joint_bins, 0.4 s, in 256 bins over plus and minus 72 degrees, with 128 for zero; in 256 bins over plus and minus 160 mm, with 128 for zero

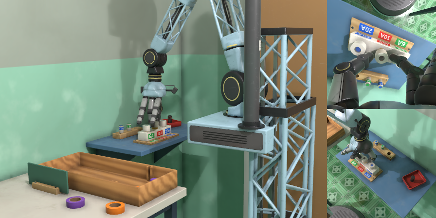R joints 21 14 21 136 -3 32 -107, 486 4 83, -1 6 -100, -32 95 6, 40, tips 0 -32 176, 30 124 157, 0 31 178, -30 122 159. Torso joints 462. Base. Camera -644 1536 444, 57 -81 -16, -82 -57 -2

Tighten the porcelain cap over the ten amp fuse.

132 130 134 127 122 130 100 27 128 134 128 128 128 128 128 122 128 128 128 129 128 128 128 128
